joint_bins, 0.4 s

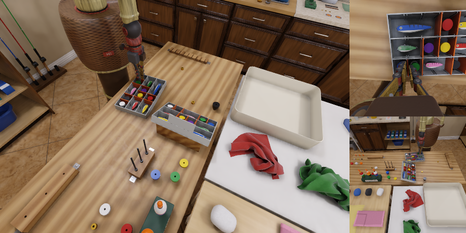R joints -19 17 56 103 -1 4 -24, 379 122 51, 0 0 -100, 70 -72 0, 8. Torso joints 418. Base. Camera 1139 -46 707, -52 29 -81, 43 90 5

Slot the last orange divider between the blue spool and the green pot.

128 127 127 129 128 129 128 25 128 128 128 128
